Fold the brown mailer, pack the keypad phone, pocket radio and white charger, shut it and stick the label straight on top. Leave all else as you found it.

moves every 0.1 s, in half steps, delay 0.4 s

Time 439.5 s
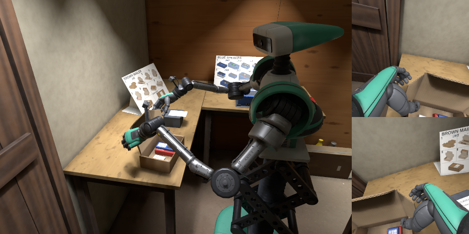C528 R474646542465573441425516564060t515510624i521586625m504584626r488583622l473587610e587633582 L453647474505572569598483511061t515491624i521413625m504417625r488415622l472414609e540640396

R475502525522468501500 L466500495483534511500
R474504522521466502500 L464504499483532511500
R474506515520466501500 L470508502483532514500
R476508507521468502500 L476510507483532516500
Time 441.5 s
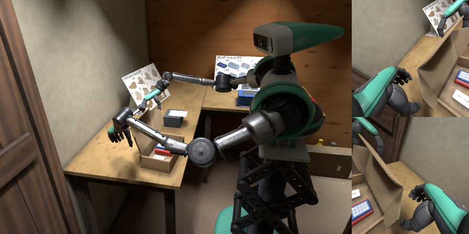C528 R463650546505597474402501482061t515509624i521585625m504584626r488585622l473587610e566619576 L441651476519596518570499428061t515491624i521415625m504416625r488415622l473412609e521622412

R502494454 L529494534506500494500t501500500
R499494456497500501500t503501500 L524496536
R497496471t504502500 L516498525t504498500
Rt505503500 Lt505497501
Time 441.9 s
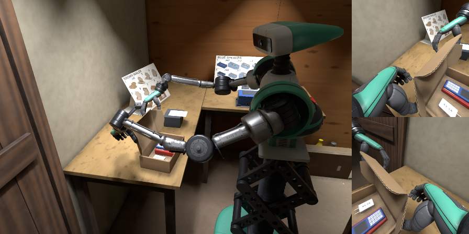C528 R464650538510589456402503482061t513508624i521585625m504584626r488585622l473587610e565621573 L446650483534589530569498427061t514492624i521415625m504416625r488415622l473412609e520621417

Rt506504500
Lt506497501
R501498498t507504501
Lt506497500
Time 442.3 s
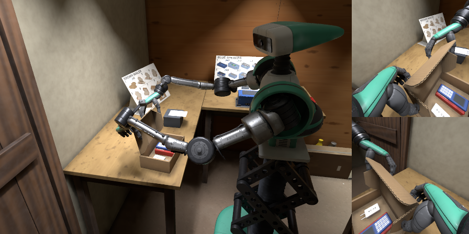C528 R464649531510589455402502481063t512506624i521585625m504584626r488585622l473587610e564622571 L450650488536588531568498427063t512493624i521415625m504416625r488415622l473412609e521624418

Rt506504501
Rt506504500 Lt505497500
hold
hold
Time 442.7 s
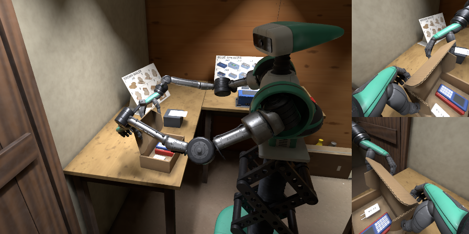C528 R464649531510588455402502481062t514508624i521585625m504584626r488585622l473587610e564622571 L450650488536588531568498427062t514492625i521415625m504416625r488415622l473412609e521624418

Lt504497500
hold
R500498496t502502500i500497500m500497500r500497500l500499500 L501496503502498501500t502498500i500503500m500502500r500503500l500503500
R498494487495504504500t500501500i500495500m500495500r500495500l500497500e504500505 L505492512506496501500t501500500i500505500m500505500r500505500l500505500
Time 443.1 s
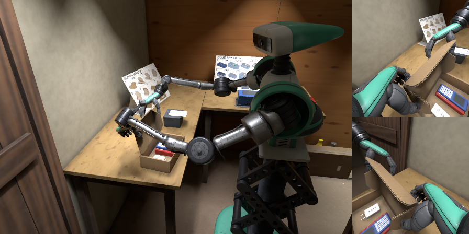C528 R464649531510588455402502481061t515509624i521585625m504584626r488585622l473587610e564622571 L450650488536588531568498427061t515492624i521415625m504416625r488415622l473412609e521624418

R496490478492506507500t499500500 L509490521511496501500t501500500i500505500r500505500l500505500
R500492484493506505500i500495500m499495500r500495500l500497499 L510492515509494500500t501499500i500505500m500505500r500505500l500505500
R506496494497506501500t502501500i500495500m499495500r500495500l500497499 L508496502t502499500i500505500m500504500r500505500l500505500
R506498501500506500500i500495500m500495500r500495500l500497500 L503500495500494500500i500505500m500504500r500505500l500505500
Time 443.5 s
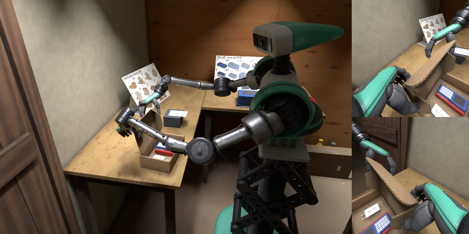C528 R464649531510588454402502482059t515509624i521584625m504583626r488584622l473586610e564622571 L450649489535588532569499427060t514492624i521416625m504417625r488416622l473414609e521624418

R505500503501506498500i500495500m500494500r500495500l500495500 L503500495499492497500i500505500m500504500r500505500l500505500
R508502502499506497500i500495500m500494500r500495500l500494500 L505500496499492497500i500505500m500504500r500505500l500505500
R508502502499508497500i500495500m500494500r500495500l500496500 L506500494498494499500i500505500m500504500r500505500l500505500
R508500502501508498500i500495500m500494500r500495500l500495500 L506500494498494499500i500505500m500504500r500505500l500505500
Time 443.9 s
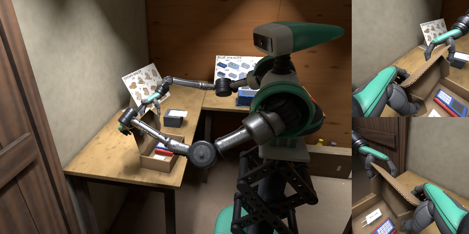C528 R464647528506587451401498485055t512508624i521578625m504578626r488578622l473582609e566623572 L452648491534587537571502429056t513493624i521422625m504422625r488422622l473420609e523627417

R506500501501508498500i500495500m500494500r500495500l500495500 L506500494499492497500i500505500m500504500r500505500l500505500
R506500501501506498500i500495500m500494500r500495500 L505500496499492497500i500505500m500504500r500505500l500505500
R506500501499506497500i500495500m500494500r500494500l500495500 L503500495498492499500i500505500m499504500r500505500l500505500
R505500503499508497500i500499500m500494500r500495500l500495500 L502500496498494499500i500505500m499504500r500505500l500505500
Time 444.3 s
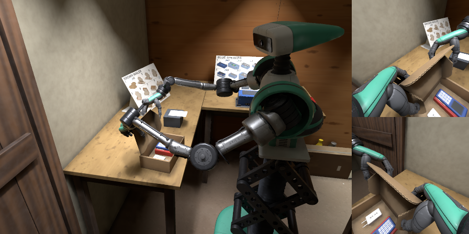C528 R465648529504587450400500491047t513508624i521571625m504570626r488571622l473576609e568624573 L452648490533587537575501433050t513493624i521429625m504428625r488429622l473427609e524628414

R503500504501508498500m500494500r500494500l500495500 L500500496498494499500i500503500m500504500r500505500l500505500
R501500503501506498500m500494499r500494500l500495500 L497500496498492499500i500499500m500504501r500505500l500505500
R500500504501506498500t502505500i500498499m500499499r500494500l500495500 L496502498499492497500m500504501r500505500l500505500
R498502504501508498500t503519499i500492498m500496498l500492500 L496502498501494498500m500504500r500505500l500505500
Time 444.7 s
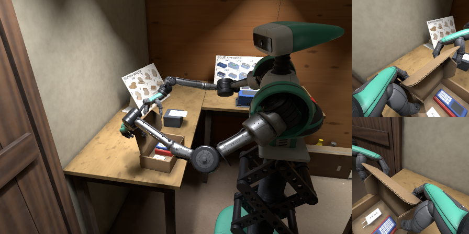C528 R466648529503587450400501496042t513508624i521567626m504562626r488565622l473570609e569625575 L453648489532587538578499438045t513493624i521434625m504432625r488435622l473433609e525629412

R497502505499508497500t504533495i500485496m501493497 L496500500500494500500m500506500r500505500l500505500
R497502505498506499500t504540490i499481493m501489495 L496502500498494499500m500506500r500505500l500505500
R497500505500504500500t502529491i499482493m501489494 L496502500498496499500m500505500r500505500l500505500
R498500504t500516495i499483495m500488496r500496500l500496500 L496502500m500506500r500505500l500504500
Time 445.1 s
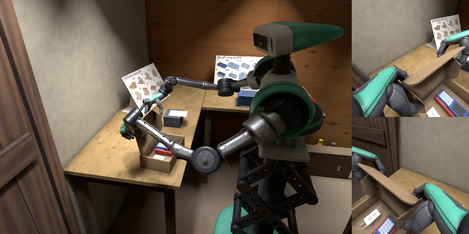C528 R466648530502587451400503501039t513508624i521566625m504559626r488558622l473564609e570625575 L452649488531586539581497442043t513493624i521434626m504437626r488441622l473439609e525629412

R497498501t499506499i500488498m500492499r500492500l500493500 L496500498500498500500t502483499i500506498m500503498r500498500l500498500
Rt499507498i500488497m500492499l500492500 Lt502476498i500510497m500504497
R500500500t499512497i500486496m501490498r500493499l500493500 L500500500t503473497i500511497m501504497
Rt499517494i499485494m501490497 Lt503477496i500508498m501504498
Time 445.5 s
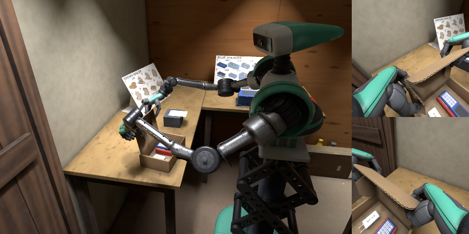C528 R465649531501587450400504505002t516536620i520555622m505551622r488557622l472558609e570625575 L451649488530587540583496444040t514493624i521434626m504443626r488447622l473445609e525629412

Rt500521492i499484493m501490496r500498500 Lt503481495i499508497m501505497
Rt500526490i498483492m501491495 Lt503482495i499509497m500506497
Lt503487497
Rt500529488i501481491m500490494 Lt503486497i500513497m500512497r500501500l500501500
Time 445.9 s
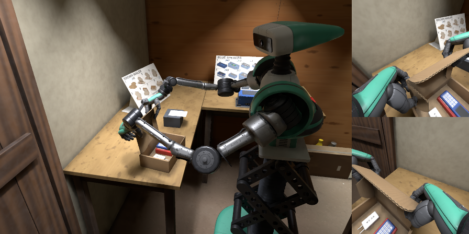C528 R465649531500587450400503505001t516532622i521551624m504546624r488548622l472550609e570625575 L451650488530587540583496445017t514475623i521442623m504446624r488444622l473443609e525629412

Ri498480491 Lt502485496i500514496m501512497r500507500l500507500
Lt502484495i499514496m501512497r500509500l500509500
Lt501481494i499513496m501510497
Lt501480493
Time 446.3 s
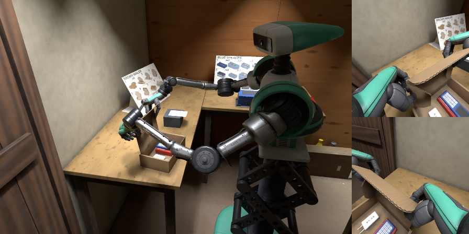C528 R465648531500587450400503505000t516532623i521550624m505545624r488547622l472549609e570625575 L451650488530587540583496445009t515469622i520444623m504448623r488444622l473442609e525629412

Lt500479493m499507497
Lt500478492i499511496
Rt498530487i498482490
Lt499479492i499512496m502504498
